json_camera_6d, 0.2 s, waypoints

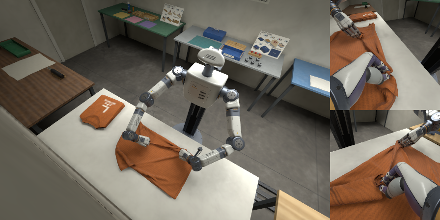R -158 261 1261, 1 34 94, 97 21 -9, 0, tips 17 30 123, 21 46 124, 4 45 124, -12 47 122, -27 49 110. L 169 345 1220, 21 20 96, 86 43 -28, 0, tips 14 -36 125, 21 -50 126, 4 -51 126, -12 -47 122, -28 -49 109. Base. Camera 1183, 7 -63 -77
{"right": {"position": [-0.158, 0.261, 1.261], "rotation": [0.231, -0.916, 0.327, 0.973, 0.214, -0.090], "gripper": 0.000, "thumb": [0.017, 0.030, 0.123], "index": [0.021, 0.046, 0.124], "middle": [0.004, 0.045, 0.124], "ring": [-0.012, 0.047, 0.122], "little": [-0.027, 0.049, 0.110]}, "left": {"position": [0.169, 0.345, 1.220], "rotation": [0.471, -0.879, 0.076, 0.856, 0.434, -0.280], "gripper": 0.000, "thumb": [0.014, -0.036, 0.125], "index": [0.021, -0.050, 0.126], "middle": [0.004, -0.051, 0.126], "ring": [-0.012, -0.047, 0.122], "little": [-0.028, -0.049, 0.109]}, "base": [0.000, 0.000, 0.000]}

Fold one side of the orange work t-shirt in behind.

{"right": {"position": [-0.163, 0.263, 1.259], "rotation": [0.231, -0.916, 0.327, 0.973, 0.213, -0.090], "gripper": 0.008, "thumb": [0.016, 0.029, 0.122], "index": [0.021, 0.065, 0.126], "middle": [0.004, 0.069, 0.126], "ring": [-0.013, 0.070, 0.124], "little": [-0.030, 0.072, 0.112]}, "left": {"position": [0.168, 0.351, 1.216], "rotation": [0.470, -0.879, 0.075, 0.856, 0.434, -0.280], "gripper": 0.002, "thumb": [0.016, -0.034, 0.122], "index": [0.021, -0.066, 0.127], "middle": [0.004, -0.068, 0.126], "ring": [-0.014, -0.071, 0.123], "little": [-0.030, -0.072, 0.112]}, "base": [0.000, 0.000, 0.000]}
